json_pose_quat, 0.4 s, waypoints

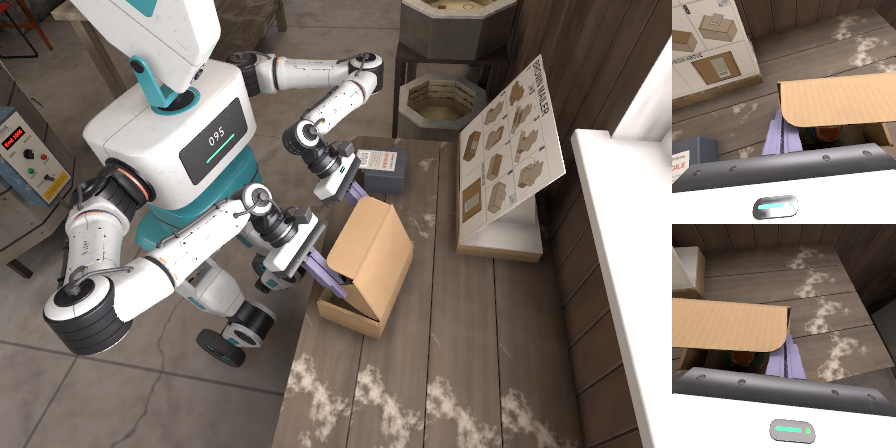R 501 -133 904, 65 0 -76, -4 -100 -3, 2. L 496 68 901, 66 4 -75, 9 -100 3, 2. Base. Camera 721 -473 1634, -33 52 -79, 89 45 -7
{"right": {"position": [0.501, -0.133, 0.904], "rotation": [0.008, -0.938, 0.022, -0.345], "gripper": 0.002}, "left": {"position": [0.496, 0.068, 0.901], "rotation": [0.003, -0.935, -0.047, -0.352], "gripper": 0.002}, "base": [0.000, 0.000, 0.000]}

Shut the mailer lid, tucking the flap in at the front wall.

{"right": {"position": [0.489, -0.135, 0.877], "rotation": [0.008, -0.928, 0.021, -0.372], "gripper": 0.000}, "left": {"position": [0.483, 0.067, 0.877], "rotation": [0.002, -0.928, -0.047, -0.370], "gripper": 0.000}}
